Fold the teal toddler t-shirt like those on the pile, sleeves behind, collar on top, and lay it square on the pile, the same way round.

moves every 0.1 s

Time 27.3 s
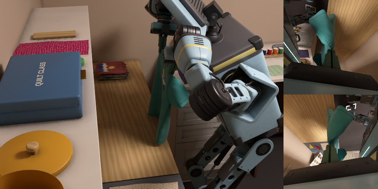C531 R518655596491589454597518516002e517631694 L527655547477588541403483484002e547628451

hold
hold
hold
hold
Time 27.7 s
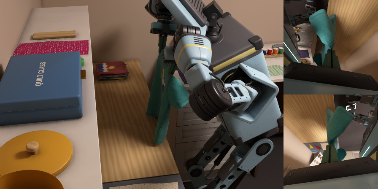C531 R518655596491589454597518516002e517631694 L527655547477588541403483484002e547628451

hold
hold
hold
hold
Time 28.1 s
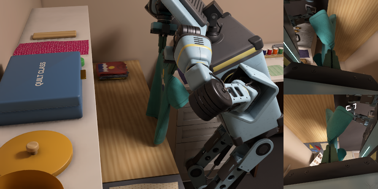C531 R518655596491589454597518516002e517631694 L527655547477588541403483484002e547628451

hold
hold
hold
hold
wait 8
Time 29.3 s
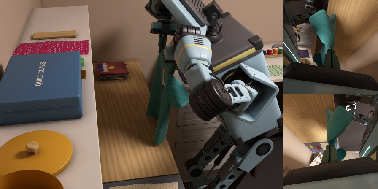C531 R518655596491589454597518516002e517631694 L527655547477588541403483484002e547628451

R503500499500500497500 L503500499500500497500
R506500499501500494500 L506499498501500495500
R508500498501500493500 L509499497502500493500
R510499497501500492500 L511500497502500492500
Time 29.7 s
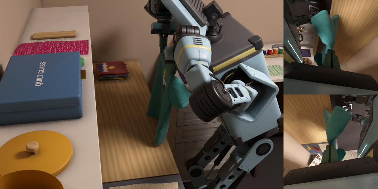C531 R521655596497589455598511516002e516631693 L529655547483589542402489484002e548629450

R512499497501500490500 L511500497502500490500
R512500498501500489500 L512499497502500490500
R512500498501500489500 L512499496502500490500
R512499497501500490500 L512500496502500489500
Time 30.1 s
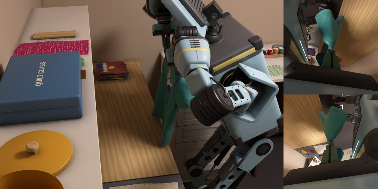C531 R526655595511589456599496516002e514632691 L534655545496589545401503484002e548631448

R512499497502500490500 L512500496502500490500
R511500497502500491500 L511499497502500491500
R509500498501500492500 L510499498501500492500
R508500499500500493500e500500499 L508500498501500493500
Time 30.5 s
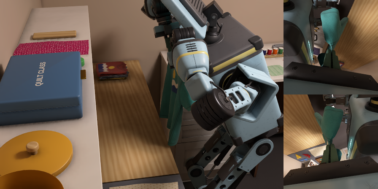C531 R530655593523588458597482516002e511632689 L539655544508588547403518484002e549634447

L504500499
hold
hold
R500500500
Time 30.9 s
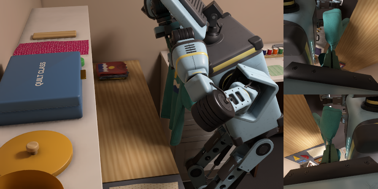C531 R531655593526587458596479516002e512632689 L540655544511587548403521484002e549635447

hold
hold
hold
hold
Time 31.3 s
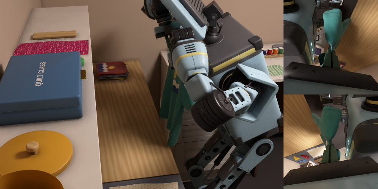C531 R531655593526587458596479516002e512632689 L540655544511587548403521484002e549634447

hold
hold
hold
hold
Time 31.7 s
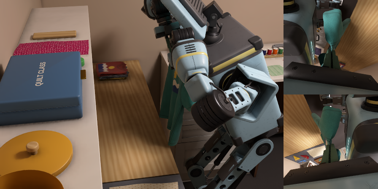C531 R531655593526587458596479516002e512632689 L540655544511587548403520484002e549634447

hold
hold
hold
hold
hold
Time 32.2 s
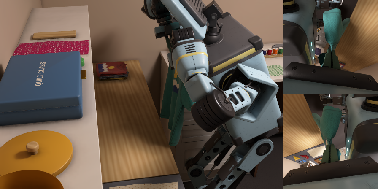C531 R531655593526587458596479516002e512632689 L540655544511587548403520484002e549634447

Re495505496
Re489513493
Re485519491
R499500500e485519489
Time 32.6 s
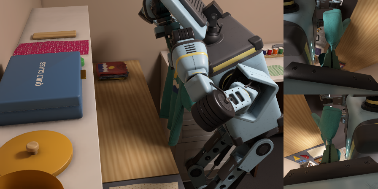C531 R531655593526587458596479516002e508636687 L540655544511587548403520484002e549635447

Re485519487
Re484522485 Le503498498
Re484523483
R500499500500501500500e484523481
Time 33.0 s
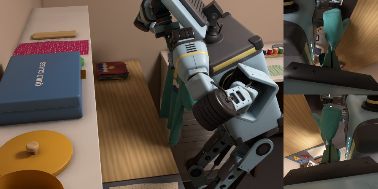C531 R532655593526587458596479516002e501645681 L540655544510587548403520484002e550634446

R500500500e485523480
R499500500500500500500e486523479
Re487522477
R500501500e488522476 L501501500500500499500
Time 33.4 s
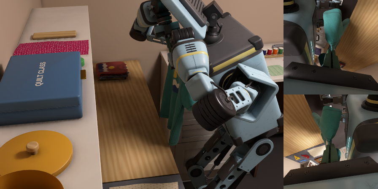C531 R531655593526587458596479516002e495655671 L540655544511587548403520484002e550634447

R502505500501500498500e493518485 L503505500500500497500
R505509501502500496500e498512496 L505509501500500496500
R506512502502500495500e501511502 L505512501500500495500
R505513501502500495500 L504513500500500494500
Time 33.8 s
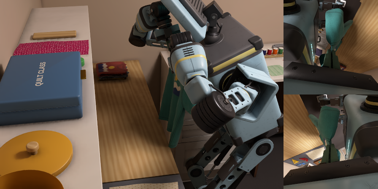C531 R533659594531587460595473516002e494662668 L542659544516586548405527484002e549636446

R501513500 L502514500499501497500
R498515500501499500500 L499515500498501500500
R496516500501499502500 L496516500498500502500
R495517499501500503500 L495517499498500502500
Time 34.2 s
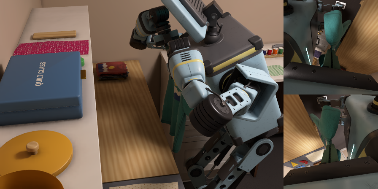C531 R532666594531587462595473516002e494667669 L541666544516587546405526484002e548638446

R493517498501500504500 L493517498498500503500
R491517498501500504500 L491518498498500503500
R490516499501500504500 L490517498498500504500
R490516499501500505500 L490516498498500505500
